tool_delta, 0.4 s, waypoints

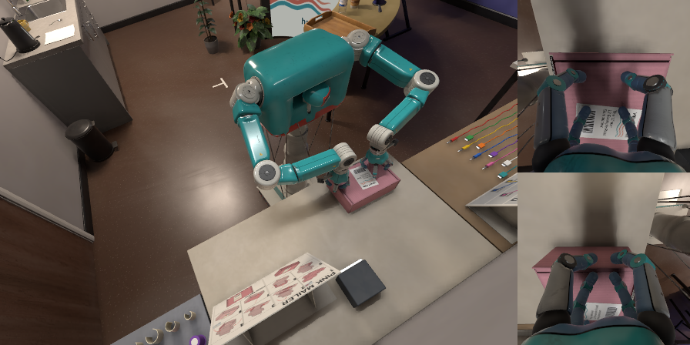R 228 944 557, 1 100 1, 33 -1 95, 29, tips 0 -21 123, 22 0 123, 0 21 122, -22 0 123. L 412 941 635, 18 98 0, 93 -17 -31, 65, tips 0 40 123, 41 0 123, 0 -38 122, -42 0 124. Base. Camera 1035, -9 82 56, 99 11 0

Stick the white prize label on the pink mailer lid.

R501499508501500499514t500500500i500500500m500513505r500500500 L493493507499501500512t500500501i500500500m500487503r501500500 B500500500
